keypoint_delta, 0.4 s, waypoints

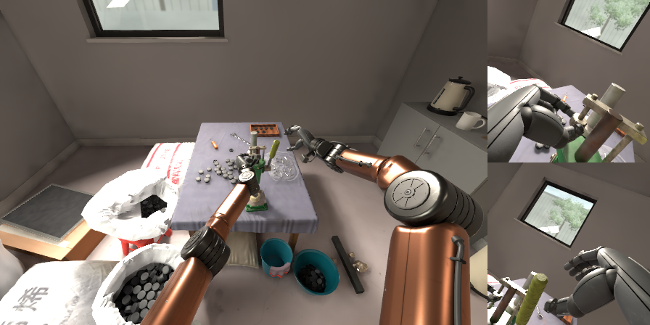R 171 417 671, -54 64 54, -10 -69 72, 50, tips 12 8 105, 18 71 105, 3 71 105, -10 72 102. L 28 549 754, 52 23 82, 85 0 -53, 4, tips 11 -28 103, 13 -53 104, 6 -36 57, -8 -34 51. Camera 881, 0 61 79, 100 0 0

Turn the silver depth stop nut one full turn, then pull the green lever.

R500501500498502497499496504t500500500i500500500m500500500r500500500 L480502521533500467546500469t504482493i502513495m500500497r500500497
